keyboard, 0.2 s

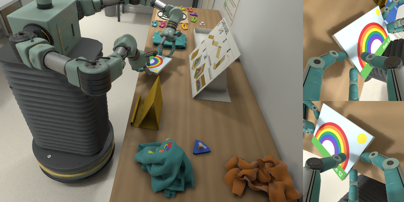R 14 613 932, 40 78 49, -34 62 -71, 34, tips 0 -25 147, 22 13 147, -22 13 146. L 103 612 1085, -27 73 -63, -44 -68 -59, 33, tips 0 25 146, 22 -12 147, -21 -12 146. Base. Camera 693, 4 67 74, 100 -7 0

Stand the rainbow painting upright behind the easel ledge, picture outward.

R> a13 r23 s18 k1 q4 l6 x15 middle 1 -1 0 L> a22 r23 s12 k8 q3 l3 x1
